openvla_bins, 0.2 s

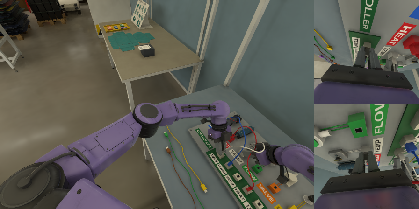R 428 228 665, -19 24 95, -92 29 -26, 15. L 305 219 670, 20 93 31, 92 -29 27, 15. Base. Camera 692, 0 -68 -73

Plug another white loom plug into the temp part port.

128 124 123 128 128 128 1 128 124 123 128 128 128 0 128 128 128
